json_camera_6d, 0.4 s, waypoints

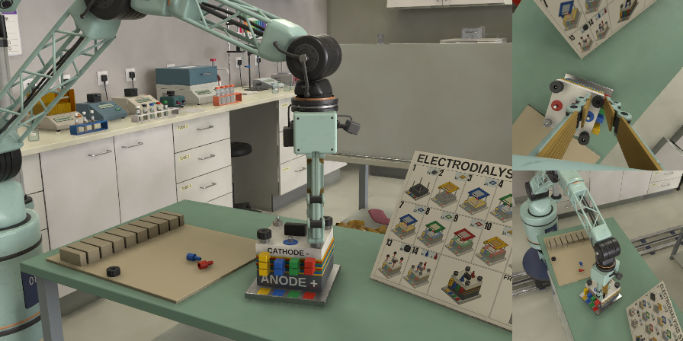R 120 115 1217, 3 97 24, -8 24 -97, 35. Base. Camera 1397, -3 -97 -23
{"arm": {"position": [0.120, 0.115, 1.217], "rotation": [0.996, -0.011, -0.087, -0.082, 0.237, -0.968], "gripper": 0.035}, "base": [0.000, 0.000, 0.000]}

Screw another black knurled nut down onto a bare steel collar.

{"arm": {"position": [0.120, 0.114, 1.217], "rotation": [0.846, -0.151, 0.512, 0.533, 0.185, -0.826], "gripper": 0.035}, "base": [0.000, 0.000, 0.000]}
